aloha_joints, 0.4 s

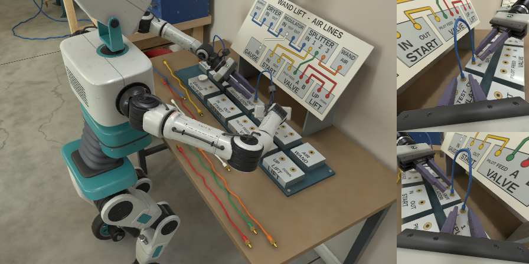R joints 81 64 -96 95 -63 25 -40, 600 -215 878, 55 61 -57, 75 -66 2, 31. L joints 88 22 -106 82 -91 16 0, 613 -81 878, 42 -72 -56, -87 -49 -2, 35. Torso joints 305. Base. Camera -286 -1002 1783, 42 62 -67, 83 -56 0
[1.531, 0.389, -1.858, 1.430, -1.582, 0.285, -0.008, 0.27, 1.406, 1.112, -1.682, 1.657, -1.105, 0.438, -0.703, 0.24, 0.305, 0.000, 0.000, 0.000]

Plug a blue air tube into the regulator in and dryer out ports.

[1.670, 0.421, -1.849, 1.515, -1.490, 0.591, -0.093, 0.27, 1.656, 1.114, -1.810, 1.793, -1.385, 0.688, -0.344, 0.24, 0.306, 0.000, 0.000, 0.000]
